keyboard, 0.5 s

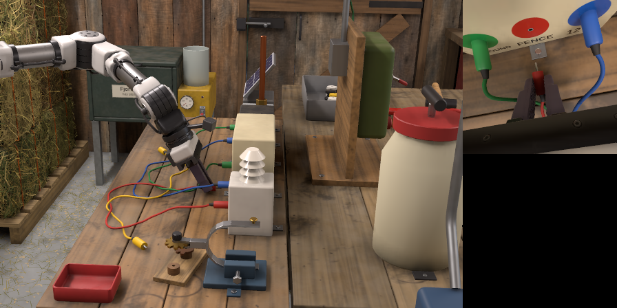R -49 585 1359, 48 88 -3, -6 0 -100, 14. Camera 605, 0 35 94, 100 -1 0

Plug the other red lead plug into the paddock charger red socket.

> f4 s1 l1 z18
